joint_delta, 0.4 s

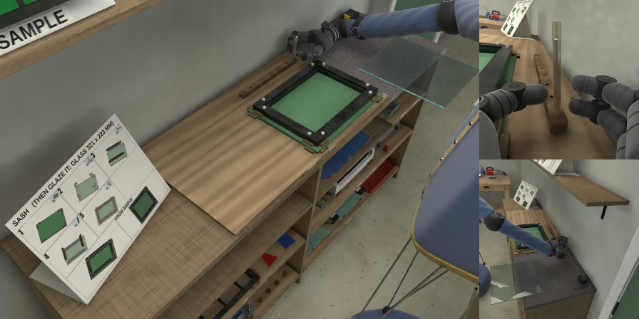R joints 46 58 -74 43 8 81 151, 844 -629 71, 43 90 -8, 90 -42 9, 24, tips 0 -24 159, 15 22 161, -15 23 161. Torso joints 832. Base. Camera 164 824 1124, 37 -58 -73, -84 -54 0

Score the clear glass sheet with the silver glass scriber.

R571539382565488421482499t500501500i500499500m500499500 B500500500
